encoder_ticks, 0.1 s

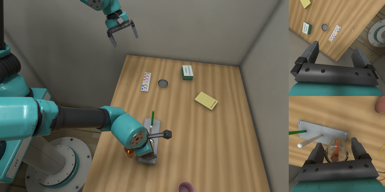R joints -14 46 97 -43 26 -150, 737 -107 116, 34 10 -93, 29 -96 0, 76. L joints -3 16 102 -11 41 110, 614 313 313, 36 -22 -91, -91 -28 -30, 94. Camera 726 -351 780, -2 60 -80, 100 4 1
1892,2576,3151,1559,2344,346,76,2014,2235,3209,1928,2514,3298,94

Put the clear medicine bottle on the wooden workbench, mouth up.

1892,2576,3151,1559,2344,345,37,2014,2235,3209,1928,2514,3298,94
